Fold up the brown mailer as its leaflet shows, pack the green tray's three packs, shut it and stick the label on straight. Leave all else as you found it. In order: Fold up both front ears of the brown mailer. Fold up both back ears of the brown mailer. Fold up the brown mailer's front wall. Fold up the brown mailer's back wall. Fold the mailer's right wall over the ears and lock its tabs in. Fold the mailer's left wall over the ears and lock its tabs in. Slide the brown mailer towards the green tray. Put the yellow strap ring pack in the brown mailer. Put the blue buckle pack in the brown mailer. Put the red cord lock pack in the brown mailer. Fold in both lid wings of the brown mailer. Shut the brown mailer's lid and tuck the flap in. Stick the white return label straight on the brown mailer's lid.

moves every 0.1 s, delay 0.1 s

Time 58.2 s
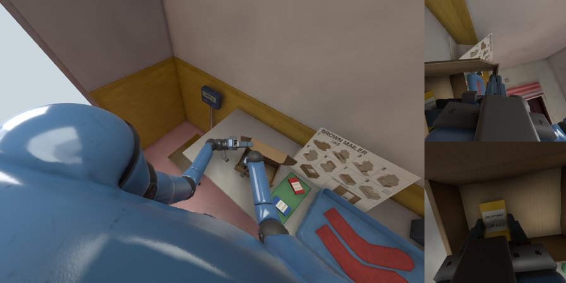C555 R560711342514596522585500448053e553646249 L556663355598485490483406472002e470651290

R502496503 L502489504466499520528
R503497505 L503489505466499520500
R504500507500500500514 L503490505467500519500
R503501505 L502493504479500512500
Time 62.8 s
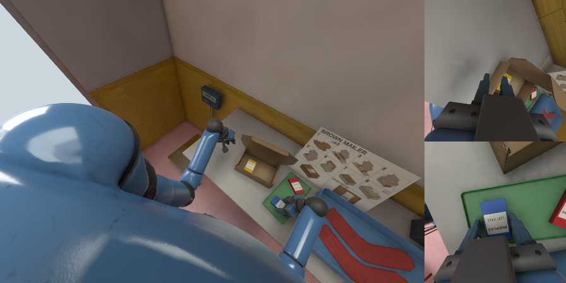C555 R594710285483597519575500566059e553654212 L529673365544587523590459484026e470652285

R500500500500500500495
hold
R500500500500500500495
hold
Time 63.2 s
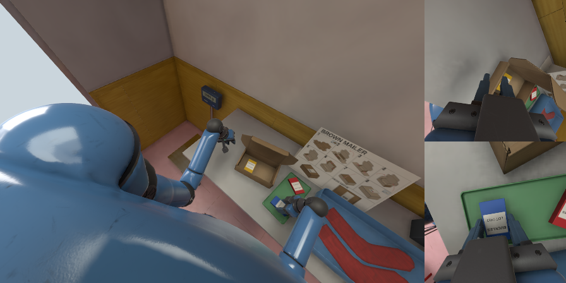C555 R594710285483597519575500566054e553654212 L529673365544587523590459484026e470652285

R500500500500500500495
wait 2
R500490500
R500479500
R500466501
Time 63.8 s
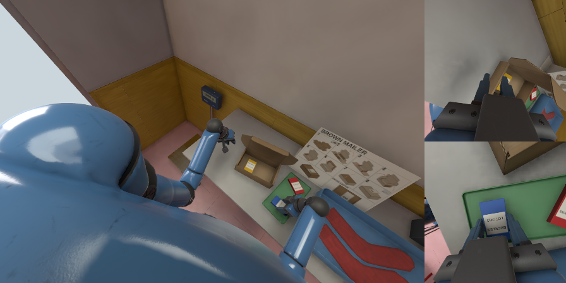C555 R594707285483597519575500566053e553654212 L529673365544587523590459484026e469652285

R499456503500502500500
R494453514502511500500
R490459528503520501500
R486476539504528501500
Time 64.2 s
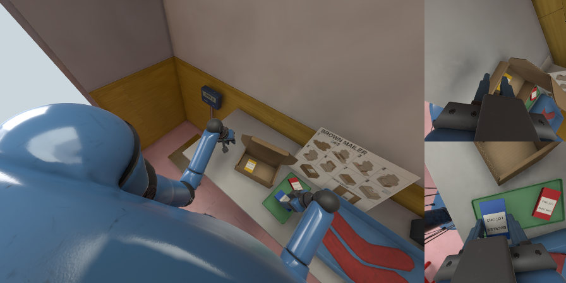C555 R592689289486596523582498557053e554654214 L529673365544587523590459484026e470652285

R484493545505533501500
R484500547506535501500
R484501547506535501500
R484501546506535500500
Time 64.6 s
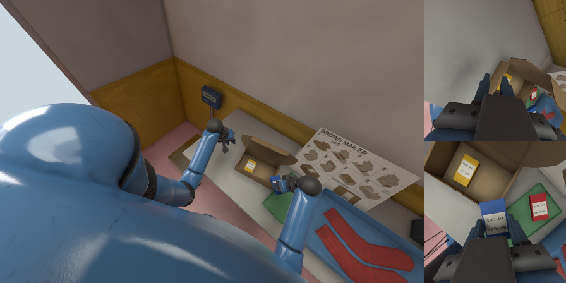C555 R586685308499594533599497511053e556654218 L529673365544587523590459484026e470652285

R484503546506535500500
R484508545505535501500
R486515541503532502500
R492531528498521503500
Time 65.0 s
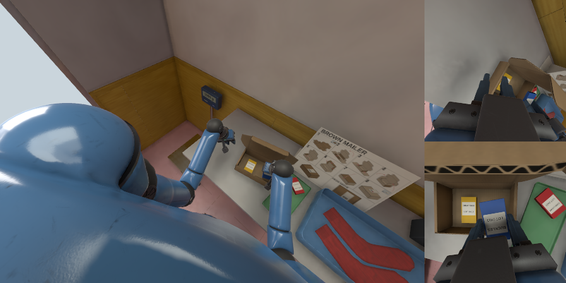C555 R579688328517592535591499459053e556652229 L529673365543587523590459484026e470652285

R497545513493509505500
R500545503493502505500
R502536500494500504500
R501524499496500503500
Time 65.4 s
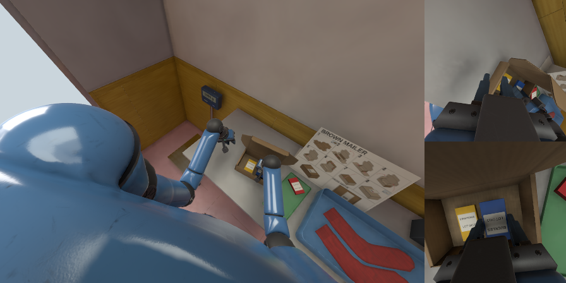C555 R577705334516596525585500447053e557649239 L529673365544587523590459484026e470652285

R501513499498500501512
R500506500499500500500
R500501500
hold
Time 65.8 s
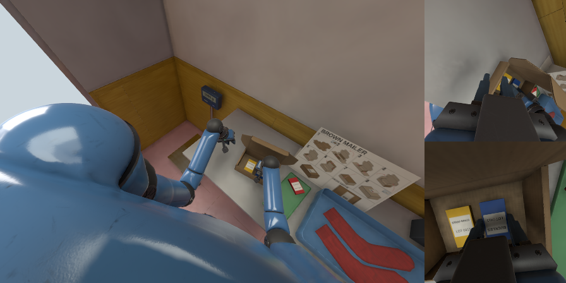C555 R578710334514597522585500447060e558648242 L529673365544587523590459484026e470652285

hold
hold
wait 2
R500489499502500499500
R499475499504500498500
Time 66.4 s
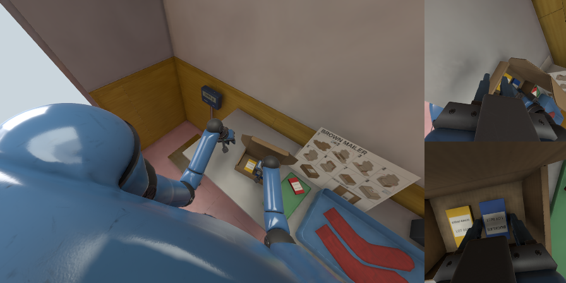C555 R578710334514597522585500447065e557648242 L529673365544587523590459484026e470652285

R499461499507500496500
R502452497508498495500
R517457490506491496500
R535468483502484497500
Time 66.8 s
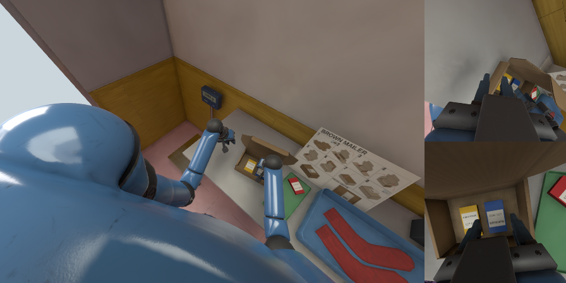C555 R578695333519593531585500448065e556650236 L529673365544587523590459484026e470652285

R548484478498479499500
R555495476495475501500
R557500475493474501500
R556501475493474501500
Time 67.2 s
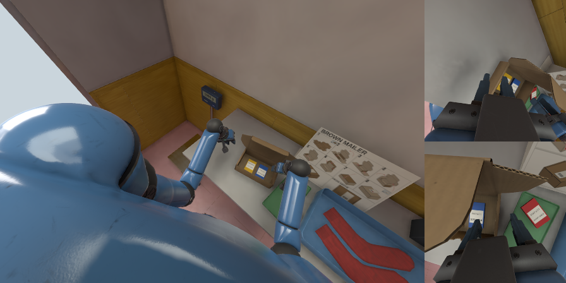C555 R597686324510593534597499476065e562651233 L529673365544587523590459484026e470652285

R552506476494476501500
R545512479495479500500
R529521486497486499500
R514527493498494499500
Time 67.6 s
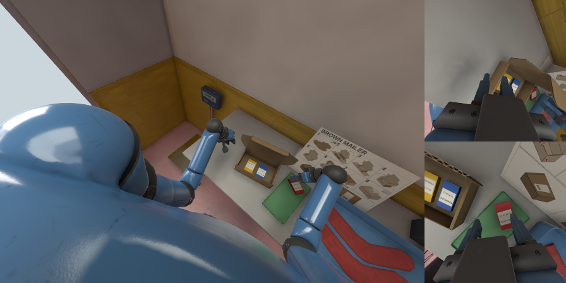C555 R620689314497596527599500512065e573648237 L529673365544587523590459484026e470652285

R505523497499498499500
R501515499
R499507500500500500500
R499502500
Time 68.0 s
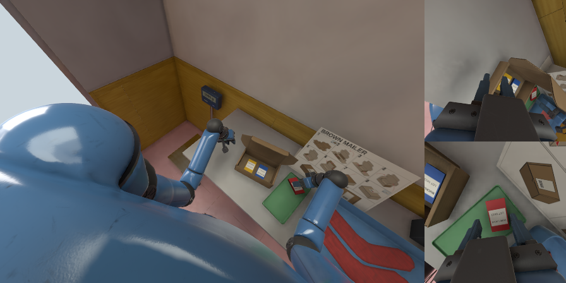C555 R624699312495597526598500518065e574648237 L529673365544587523590459484026e470652285

hold
hold
R502506501
R503514501500499500500
R502519501
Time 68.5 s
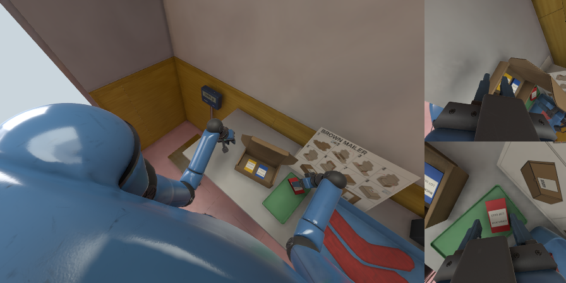C555 R624700312495597525598500518065e575648237 L529673365544587523590459484026e470652285

R502521500
R501517500
R500511500
R500506500
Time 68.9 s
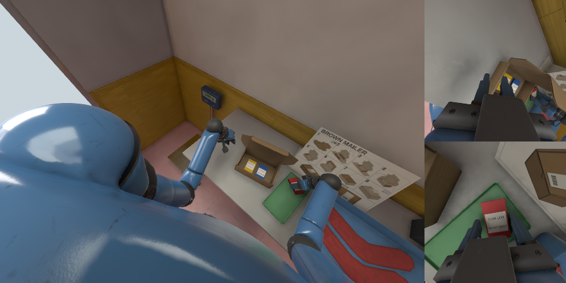C555 R625709313495597525598500519065e575647237 L529673365544587523590459484026e469652285

hold
R500499500
R500499500500500500495
hold
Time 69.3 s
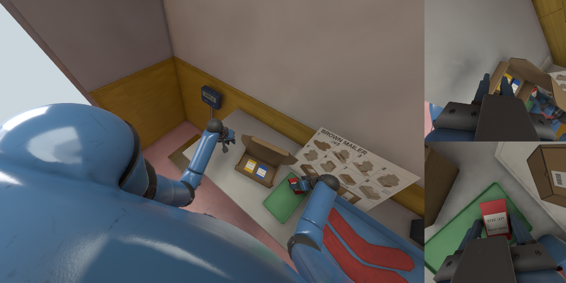C555 R625710313495597525598500519065e575647237 L529673365544587523590459484026e470652285

hold
hold
R500499500500500500495
hold
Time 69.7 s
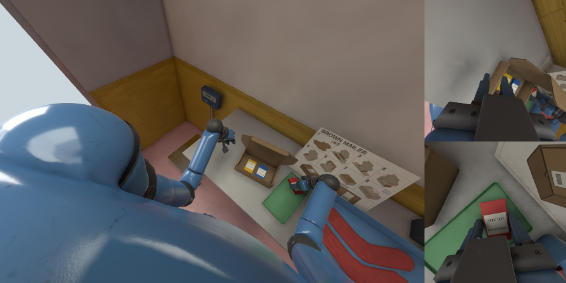C555 R625710313495597525598500519060e575647238 L529673365544587523590459484026e470652285

R500500500500500500495
hold
hold
hold
R500491500500500500495
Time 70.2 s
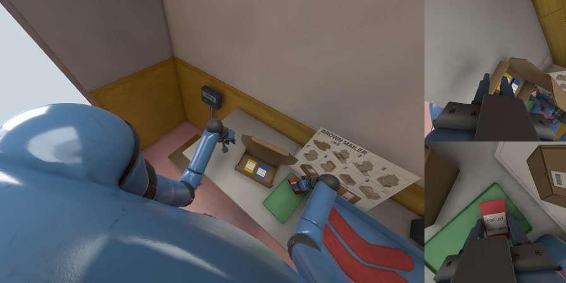C555 R625710313495597525598500519054e576647238 L529673365544587523590459484026e470652285

R500480500
R499467500
R497458499
R488454496501504500500
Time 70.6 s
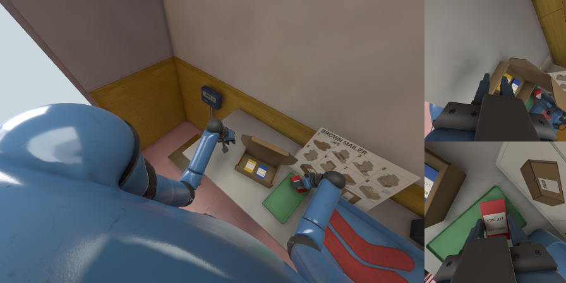C555 R624699313495597526598500519053e575647237 L529673365544587523590459484026e469652285

R476457495502509500500
R460475504503514499500
R447493515504519499500
R443501525505521500500
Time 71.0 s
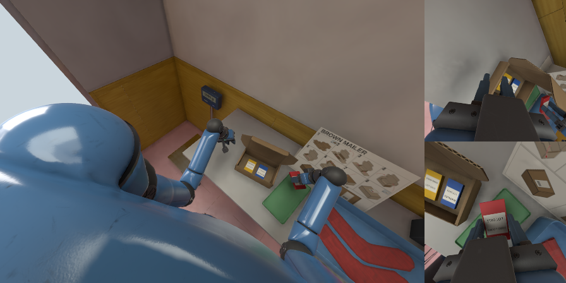C555 R611685313501596529600498502053e569650234 L529673365544587523590459484026e469652285

R446501531506521500500
R448501532505521500500
R448502533505521500500
R448503533505521500500
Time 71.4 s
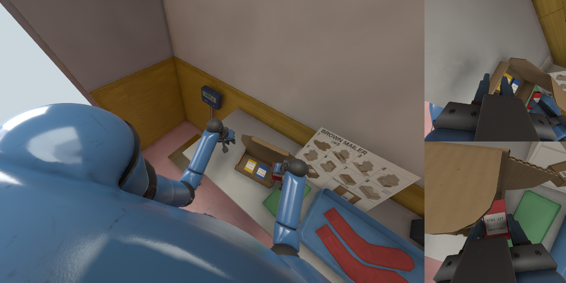C555 R588686326513593534595498470053e560651232 L529673365544587523590459484026e470652285

R451507530504520500500
R466523522499514502500
R483539513494507505500
R495540506493502506500
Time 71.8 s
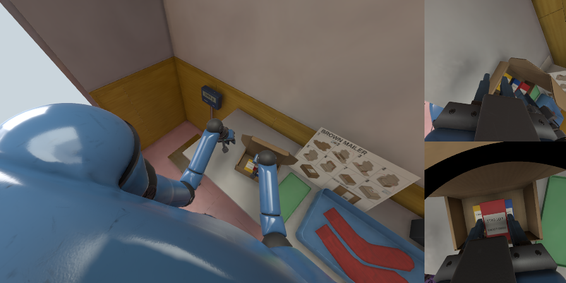C555 R570693338520593531585499448053e555649240 L529673365544587523590459484026e470652285

R501532502494501505500
R502521499495500503500
R501512499497500502512
R500505499
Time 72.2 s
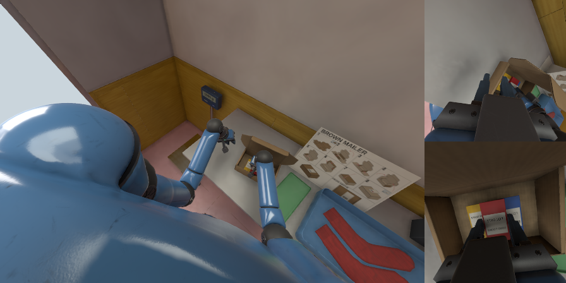C555 R570706339514596522585500447053e555647246 L529673365543587523590459484026e469652285

R500501500
hold
hold
hold
R500488499502500499500 L501498501502507500500
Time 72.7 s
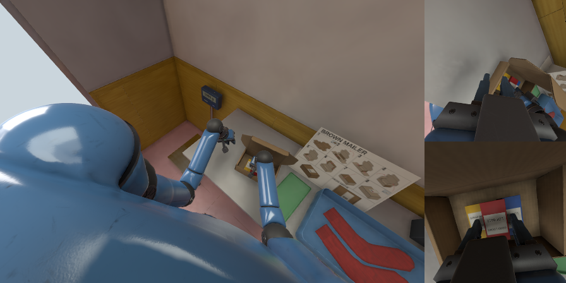C555 R570707339514597522584500446065e556647246 L529673365544587523590459484026e470652285

R502475497505499497500 L503497503505515500500
R504462494508498495500 L505496504508523499500
R509454490509495494461 L506494504510529498500
R521459482508485497500 L507493504511533498500
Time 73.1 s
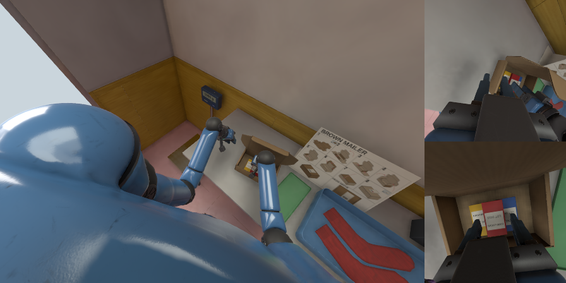C555 R571697338517594529585500448065e555649241 L530672366548585519584461463026e470651287

R533470475506473499500 L508493504512536498500
R541480470504466500500 L508493505513537498500
R544485468502463501500 L507493505513536499500
R544487468501462501500 L506494505512536499500
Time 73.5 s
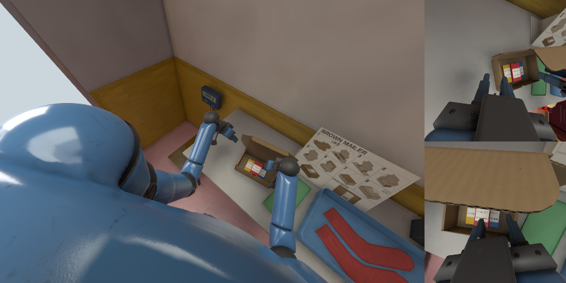C555 R584682328506590543598502481040e558652229 L533669368558581505551469420026e472649295

R542486471502461501500 L506494505512537498500
R538484485504460501500 L505494505512537498500
R534481501506460500500 L505494504512536498500
R530479515507461500500 L505495505512535498500
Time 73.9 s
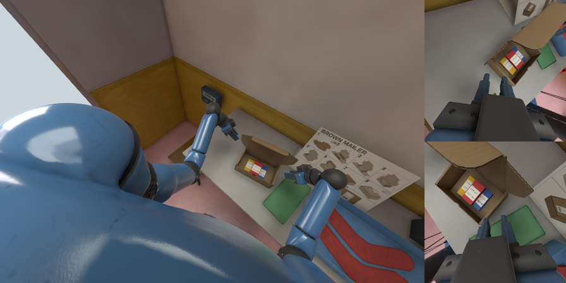C555 R602676317479588543592504539026e568650232 L536666370558580487499486401026e475644306

R526479523507464500500 L507496506511533499500
R519483527506472500500 L513498510509525499500
R512488527504482500500 L518501512506517499500
R506493522502491500500 L515502511503508500500
